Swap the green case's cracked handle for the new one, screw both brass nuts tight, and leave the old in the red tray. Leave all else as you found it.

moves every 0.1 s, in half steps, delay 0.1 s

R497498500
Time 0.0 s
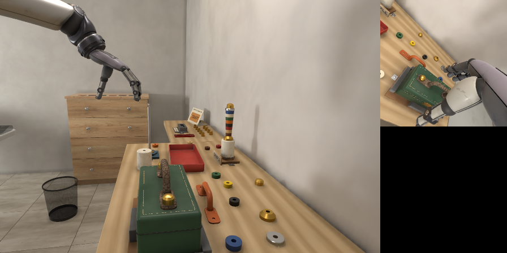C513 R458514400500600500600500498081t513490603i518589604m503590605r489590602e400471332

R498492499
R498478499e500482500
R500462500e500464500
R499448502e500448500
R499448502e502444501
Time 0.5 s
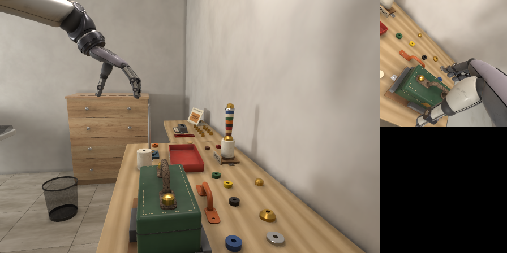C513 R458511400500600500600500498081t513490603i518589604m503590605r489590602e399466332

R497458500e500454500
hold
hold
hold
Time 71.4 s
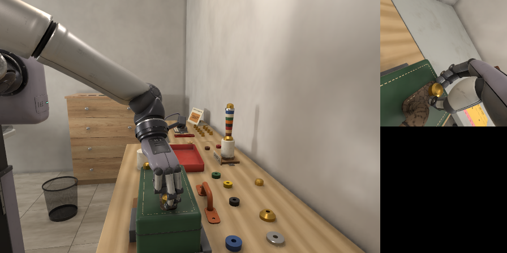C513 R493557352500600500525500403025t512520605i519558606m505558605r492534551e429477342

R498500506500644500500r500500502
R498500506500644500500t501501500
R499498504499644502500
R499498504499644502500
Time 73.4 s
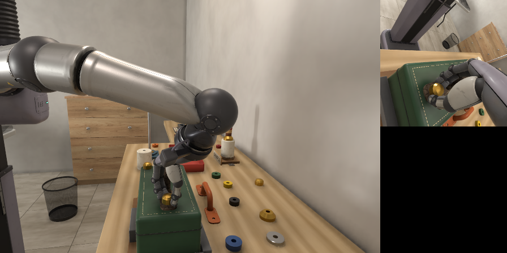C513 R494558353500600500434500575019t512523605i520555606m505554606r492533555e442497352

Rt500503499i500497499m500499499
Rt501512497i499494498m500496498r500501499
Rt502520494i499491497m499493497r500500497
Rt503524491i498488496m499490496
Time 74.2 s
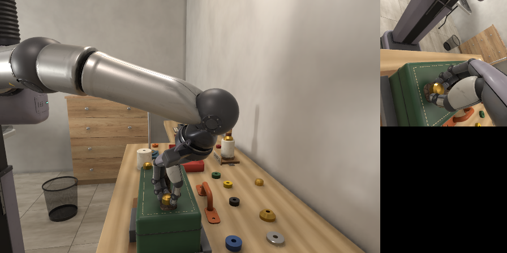C513 R494558353500600500425500566016t513525604i520554606m504553605r492534551e443498354

R498498503498366499500
R496498502500356500500t501522492r500500498
R497498500500352500500
R497498500499350502500
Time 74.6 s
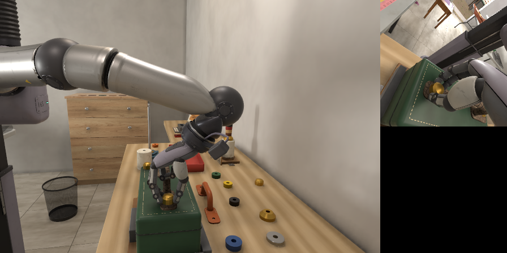C513 R494558353501600500400501495016t514525605i520553606m504552605r492534549e446494360

R497498500499352502500t500522492r500501498
R497498500500352500500
R497498500500352500500
R497498500500352500500
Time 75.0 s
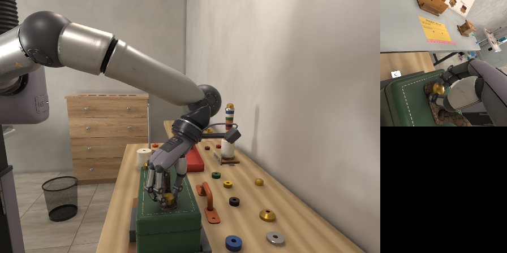C513 R494558353500600500436500423015t513525604i520553606m504552605r492535547e441484355

R499498502500352500500i498488496r500501500
R499498502500352500500
R499498502500352500500
R499498502501352498500
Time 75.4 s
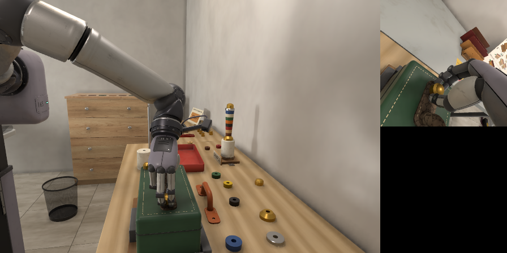C513 R494558352499600500514500401016t513524605i520553605m504552605r492536547e431478344

R499498502501352498500
R498498503501352498500
R498498503500352497500
R498498503500376497500
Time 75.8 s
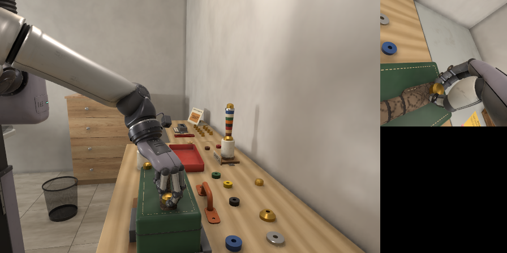C513 R494557352499600501582501443015t513524605i520553606m504552605r492536547e414484329

R499498504498420496500
hold
hold
hold
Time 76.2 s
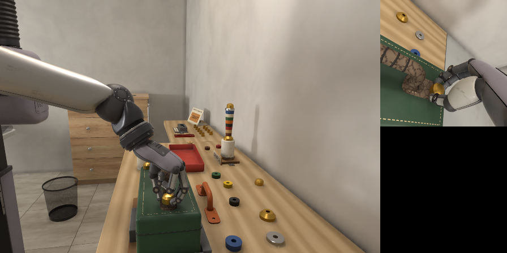C513 R493557353500600499597499475015t512525604i520553606m504553605r492536547e407490325

hold
R499498502502504501500t500517495i498491497m500493497
R499498502502508501500t500506499i499497499m500497499
R499498502502514501500t500499500i500501500m500501500
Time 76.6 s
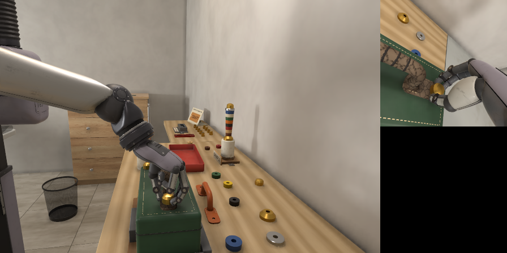C513 R493557353500600500597500474016t512524605i520554606m504553605r492536547e407490325

R499498502500524500500t501498500i500502500m500502500
R497498500500560500500t501497500i500503500m500503500
R500498500500598500500t501497500i500503500m500503500
R500500500500626500500
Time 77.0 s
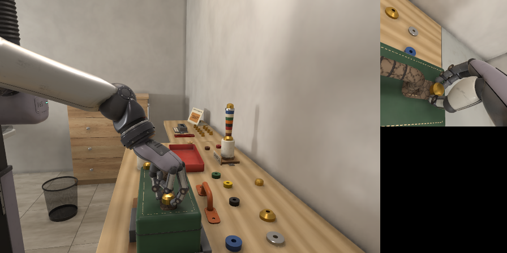C513 R493557352500600500586501449023t512521605i520557606m504557606r492536547e412484328

R502500504500638500500m500501500r500500501
R501500506498642499500m501500500r500499504
R499498504498644499500t500501500r500499504
R498498506497644500500t500501500r500499505
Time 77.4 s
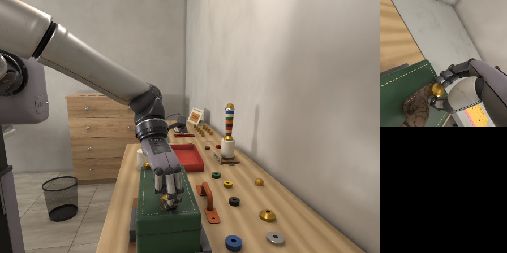C513 R494558352500600500525500403026t512520605i520558606m505558606r492535551e429477342

R498498506500644500500
R498498506500644500500
R499498504500644500500
R498498503500644500500
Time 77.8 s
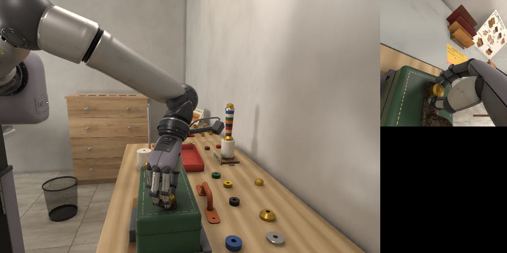C513 R494557352500600500447500415025t512521605i520558606m505558606r492534554e440482354

R498498503500644500500r500500501
R498498503502644501500
R498498503502644501500
R499498502500642500500
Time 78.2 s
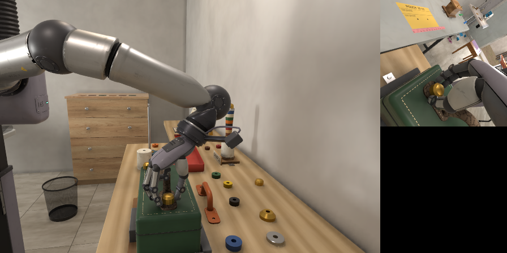C513 R494558353500600500402500481025t512521605i520558606m505558606r492534554e446492360

R499498502500642500500r500500501
R497496500500644500500i500499500
R497496500500636500500
R497496500502600501500
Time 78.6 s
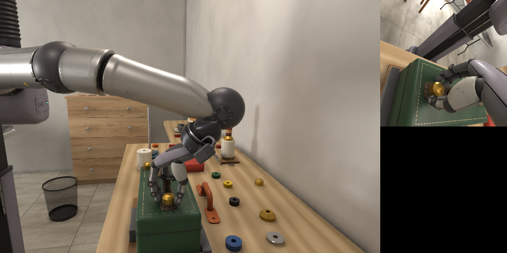C513 R494558353500600500417501556024t512521605i520558606m505558606r492534555e444498356

R497496500502556501500
hold
hold
hold
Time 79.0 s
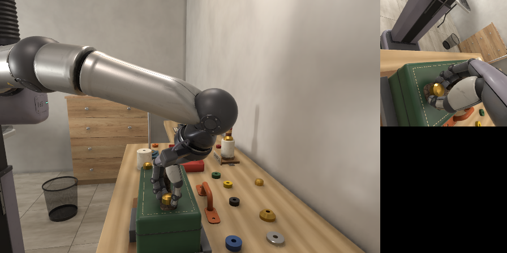C513 R494558353500600500434500575024t512521605i520557606m505558606r492534555e442497352

hold
Rt500506500i500493500m500494500
hold
Rt500506499i500492499m500494499
Rt501506498i499495498m500497498
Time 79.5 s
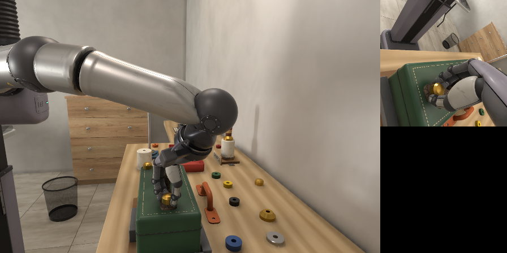C513 R493558353500600500434500575018t512523605i521553606m505554606r492534555e442497352

R499498502t501514496i498492497m500494497r500500498
Rt502522492i497489496m500491496
R499496502500476500500t502523492i498488496m500490496r500500497
R498496503498432499500i498488496
R498498503498390499500r500500498
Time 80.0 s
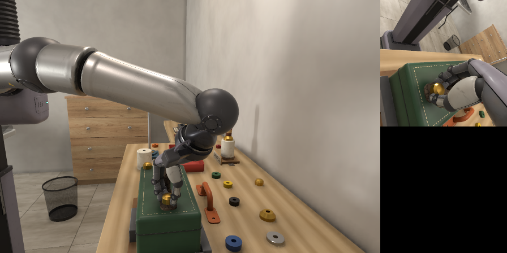C513 R494558352500600500425500566016t512525604i521553606m506554605r492534552e443498354

R498498503498366499500r500500498
R498496503500356500500r500500498
R499496502499352502500
R497496500499350502500r500500498
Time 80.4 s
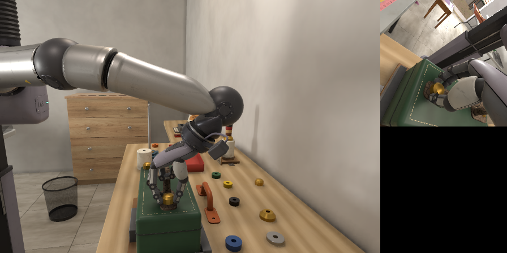C513 R494558353501600500400501496016t513524605i521552606m506553605r492534550e446495360

R497496500499350502500
R497496500500352500500
R497496500500352500500t503522492r500501498
R497496500500352500500
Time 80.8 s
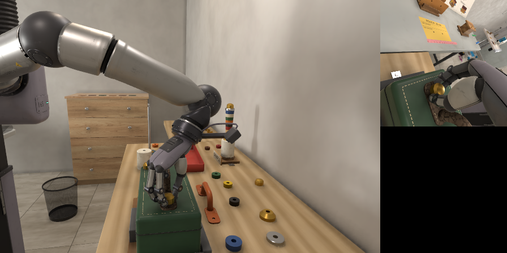C513 R494558352500600500436500423016t512524605i521552606m506553605r492535548e441484355

R498496503500352500500
R498496503500352500500e432466430
R499496502500352500500
R499496502501352498500
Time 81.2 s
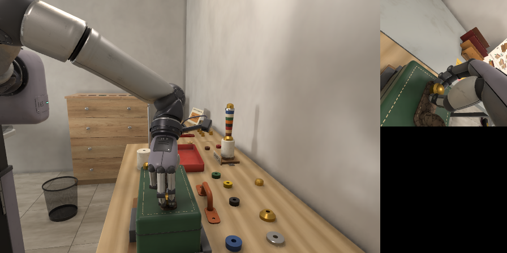C513 R494557352499600500514500401016t513524605i521552606m506553605r492535547e431478344

R498496503501352498500
R498496503501352498500
R498498503500352497500
R499498504500376497500
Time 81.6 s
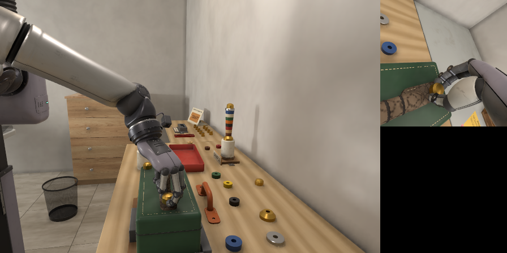C513 R493557352499600501582501443016t514524605i521553606m506553605r492535547e414483329

R499498504498420496500
R499496504500462497500
Rt500522492m499491496r499501500
hold
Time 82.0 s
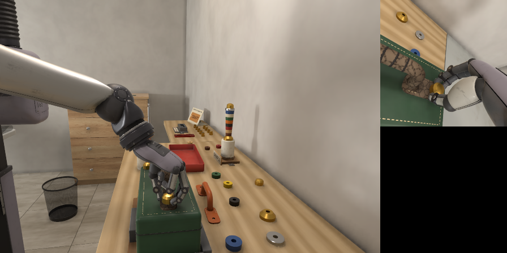C513 R493557352500600500597500475016t513525605i521553606m505553605r492535547e407489325

hold
hold
R499498502500504500500t501516495i498491497m500493497
R499498502500508500500t500506499i499497499m500497499
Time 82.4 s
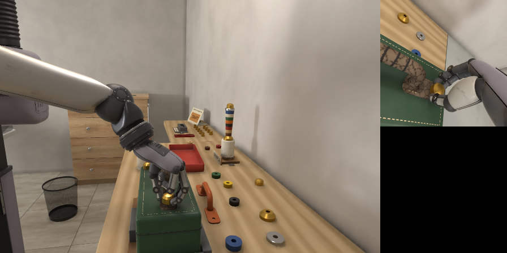C513 R493557353500600500597500475016t512525604i521553606m505553605r491536547e407489325

R499498502500512500500t500499500i500501500m500501500
R499498502500524500500t500498500i500502500m500502500
R497498500500558500500t500497500i500503500m500503500
R497498500499596502500t501497500i500504500m500503500
